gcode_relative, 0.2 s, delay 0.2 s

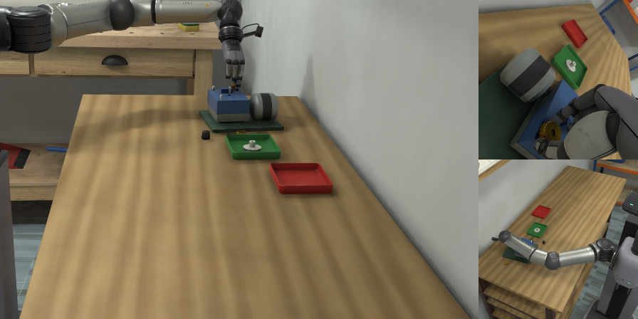R 201 -658 89, 1 0 -100, -99 -12 -1, 10, tips 14 23 104, 13 55 105, 5 36 60, -8 34 53. Base. Camera -1640 -605 549, 94 -4 -34, -2 -100 4

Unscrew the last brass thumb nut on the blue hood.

G91 G1 X0.5 Y0.5 Z0.2 A-0.1 B0.1 C21.0 S0.0
M100 (middle) 0.0 0.1 -1.4
M100 (ring) 0.0 0.0 -1.1
